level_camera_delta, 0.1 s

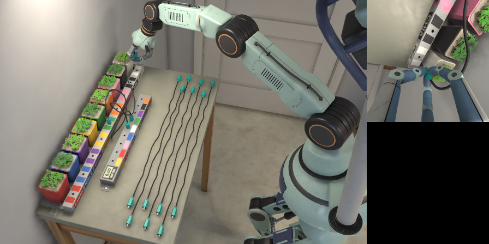R -194 957 1212, -41 91 11, -87 -42 25, 7, tips 0 -13 144, 10 4 144, -10 4 144. Base. Camera 1909, 0 74 67, 100 0 0

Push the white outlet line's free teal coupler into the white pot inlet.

R500519499499501500530t500529479i463480462m537480462 B500500500
